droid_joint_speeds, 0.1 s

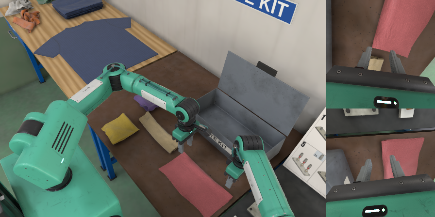R joints 100 47 -99 104 -79 87 -41, 564 -225 89, -8 4 -100, -99 -11 8, 43. L joints 90 21 -86 101 93 -92 -3, 532 3 90, -3 -4 -100, -99 -12 3, 43. Torso joints 509. Base. Camera 49 -481 1012, 43 55 -71, 78 -63 -2

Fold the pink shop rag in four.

[-0.06, -0.03, 0.11, -0.03, 0.03, -0.04, -0.61, 0.57, -0.01, 0.05, 0.06, 0.37, -0.08, 0.12, 0.93, 0.58, 0.000, 0.000, 0.000, 0.00]
